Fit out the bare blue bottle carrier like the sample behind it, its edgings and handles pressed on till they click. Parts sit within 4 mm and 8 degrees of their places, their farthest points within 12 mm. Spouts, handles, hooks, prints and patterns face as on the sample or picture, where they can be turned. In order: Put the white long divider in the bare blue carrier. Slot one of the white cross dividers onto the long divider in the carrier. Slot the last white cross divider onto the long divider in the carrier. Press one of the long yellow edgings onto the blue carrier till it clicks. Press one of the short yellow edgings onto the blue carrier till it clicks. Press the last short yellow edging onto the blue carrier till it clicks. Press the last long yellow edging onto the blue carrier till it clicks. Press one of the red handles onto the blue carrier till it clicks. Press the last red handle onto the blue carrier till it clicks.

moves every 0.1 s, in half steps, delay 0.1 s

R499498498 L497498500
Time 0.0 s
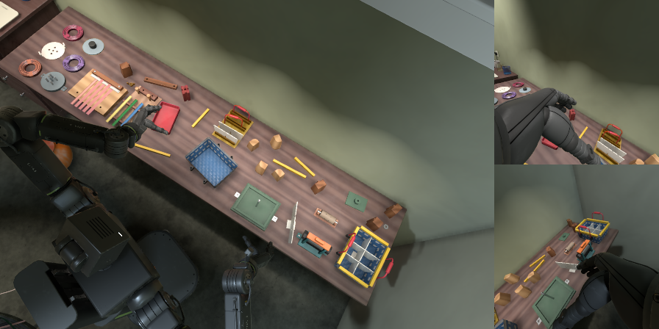C568 R534768283491562578592536483081t513490603i518589604m503590605r489590602l476588586e512743178 L448740380572564527534501406081t513510603i518411604m503411605r489410602l476412586e350706350

R499496498 L497496500
R497486500e500486500 L497486500e500488500
R497472500e500472500 L499472498e500472500
R497456500e500456500 L499456498e500456500
R499444498e500446500 L497444497e500448500
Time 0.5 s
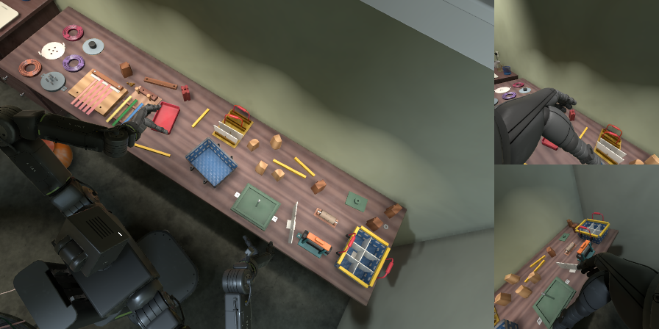C568 R534765283491562578592536483081t513490603i518589604m503590605r489590602l476588586e512739178 L448737380572564527534501406081t513510603i518411604m503411605r489410602l476412586e350702350

R499436498e498438501 L496436498e499444498
R499434498e498438501 L497436500e499442498
R496438498e500442500 L497440500e502444499
R497444500e500446500 L499444498e502444499
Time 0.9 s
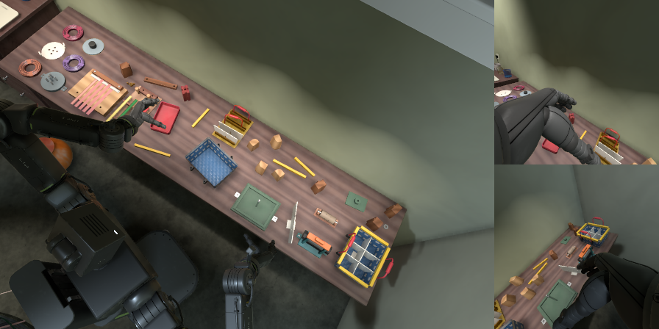C568 R534755283491562578592535483081t513490603i518589604m503590605r489590602l476588586e511729178 L448726380572564527534502406081t513510603i518411604m503411605r489410602l476412586e349693350

R497446500e500446500 L499446498e500446500
R499446498e500446500 L499446498e500446500
R499446498e500446500 L497446500e500448500
R499446498e500448500 L497446500e500448500
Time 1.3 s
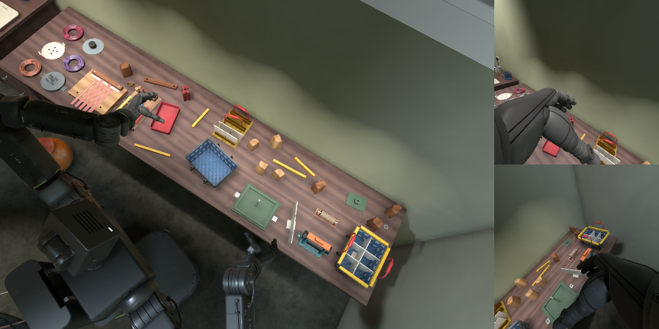C568 R534745283491562578592536483081t513490603i518589604m503590605r489590602l476588586e511719178 L448717380572564527534501406081t513510603i518411604m503411605r489410602l476412586e350683350

R497448500e500448500 L496448498e500448500
R497448500e500448500 L496448498e501448502
R496446498e500446500 L499448498e501446502
R497448497e500448500 L499448498e501446502
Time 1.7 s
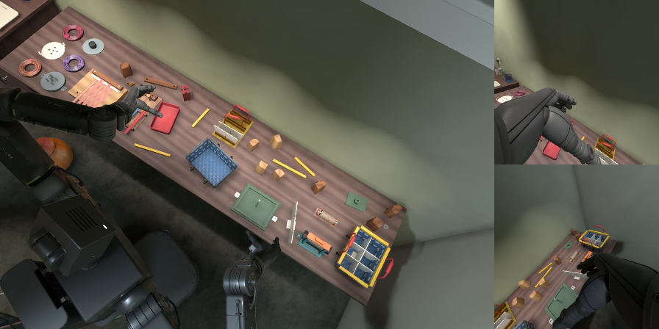C568 R534737283491562578592536483081t513490603i518589604m503590605r489590602l476588586e511711178 L448708380572564527534501406081t513510603i518411604m503411605r489410602l476412586e349675350

R499448498e500448500 L499450498e501446502
R499456498e502454499 L496456498e501448504
R497468500e503464500 L497468500e501460504
Re502480499
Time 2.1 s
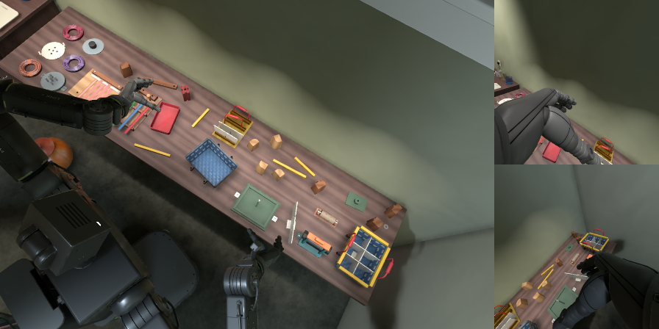C568 R535728283491562578592536483081t513490603i518589604m503590605r489590602l476588586e512703178 L448700380572564527534501406081t513510603i518411604m503411605r489410602l476412586e350666350

R497494500
hold
hold
hold
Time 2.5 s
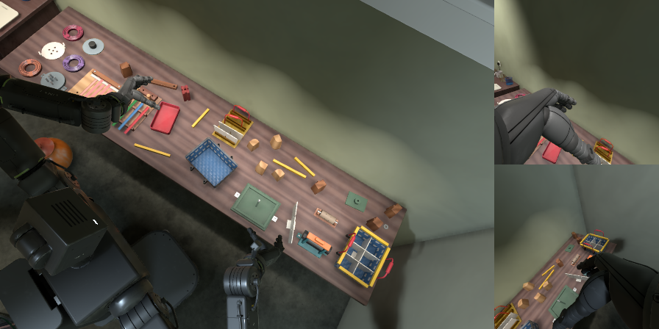C568 R534727283491562578592536483081t513490603i518589604m503590605r489590602l476588586e512702178 L448699380572564527534501406081t513510603i518411604m503411605r489410602l476412586e350665350

hold
Li501500500r500509501l500502501
Lm501500500r500536496l502520506
Li502500500m502500500r502554473l505545497
Lr502545457l506552474
Lr502522461l504534460
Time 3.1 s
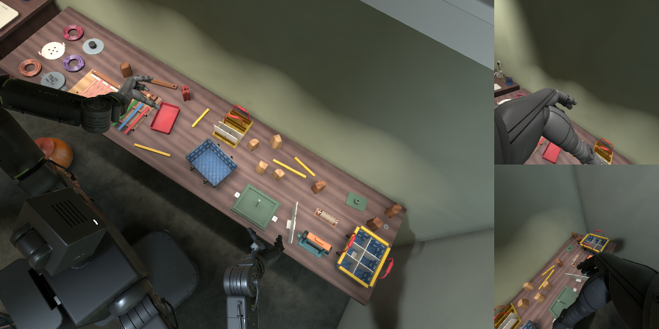C568 R534727283491562578592536483081t513490603i518589604m503590605r489590602l476588586e512702178 L448699380572564527534501406081t513510603i519411604m505411605r490456589l479445590e350665350

Ll502512467
Ll500501487
Lr500500498l501500498
Lr500500498l500500498
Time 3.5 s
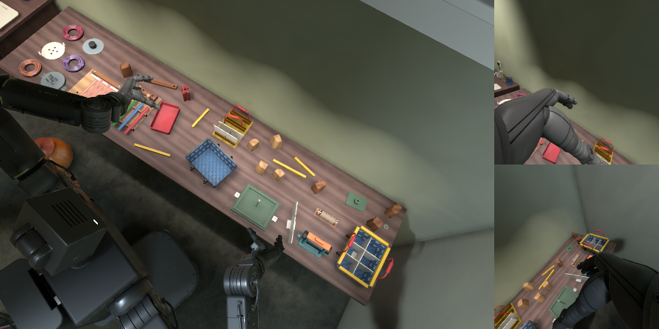C568 R534727283491562578592536483081t513490603i518589604m503590605r489590602l476588586e512702178 L448699380572564527534501406081t513511603i520411604m505411605r491467558l482468553e350665350

Ri501500500r500491501l500498501 Ll501500498
Rm501500500r500464495l502480506 Lr500500498
Ri502500500m502500500r502446473l505455497 Ll500499499
Rr502455456l506448474
Rr502478462l504466460 Lr500499499
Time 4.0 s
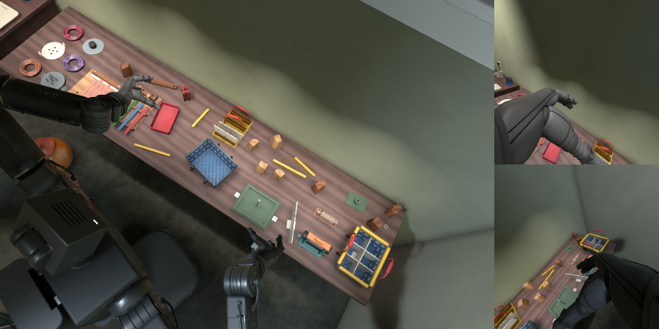C568 R534727283491562578592536483081t513490603i519589604m505590605r490544589l479555590e512702178 L448699380572564527534501406081t513511603i520411604m505411605r491467556l482468550e350665350

Rr501496480l502488467
Rl500499487
Rr500501496l500500496
Rl500501498
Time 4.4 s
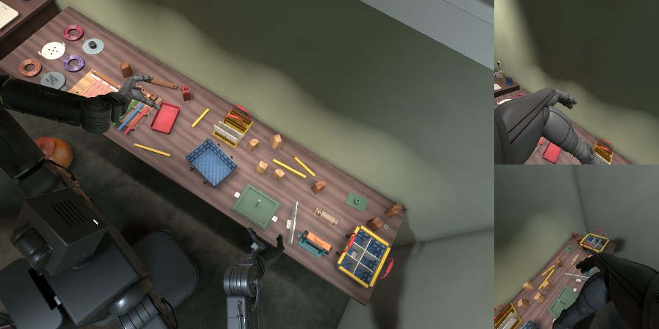C568 R534727283491562578592536483081t513489603i520589604m505590605r492533558l482532552e512702178 L448699380572564527534501406081t513511603i520411604m505411605r492466556l482467550e350665350

Rr500501497l500501498 L497504500498504501500
L500510503495508504500e493522519
L501520507491516508500e488542536
L500530513486524509500e483564551
L498540517485530510500e477584560
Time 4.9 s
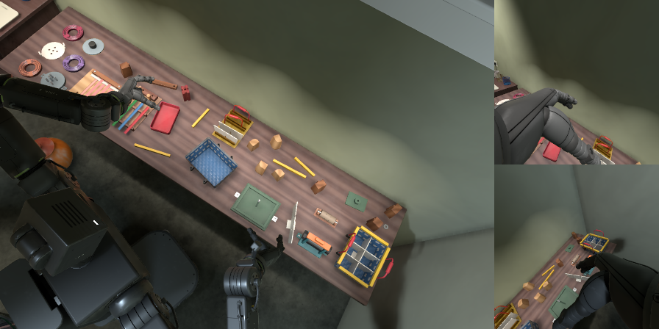C568 R535727283491562578592536483081t513489603i520589604m505590605r492534556l482533550e512702178 L448701381571567521529499404081t513511603i520411604m505411605r492466556l482467550e348671355

L495550519483538511500e476606565
L494560521484542508500e474632566
L492570525482548507500e472654560
L486580527484550503500e476670546
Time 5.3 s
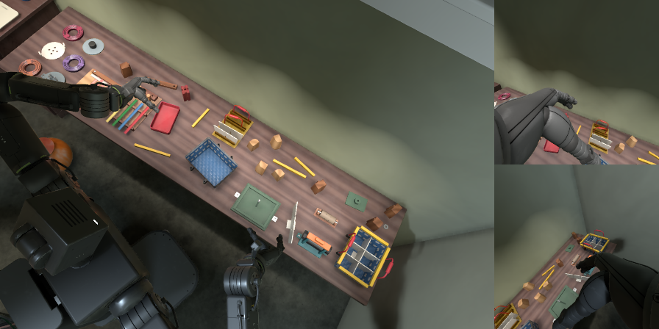C568 R534727283490562578592536483081t513489603i520589604m505590605r492534556l482533550e512702178 L448710383569572498507491401081t513511603i520411604m505411605r492466556l482467550e344691366

L480590529487552500500
L476600528491552495500e481696508
R497498497 L471612524494550490500e490700485
L464620522496544485500
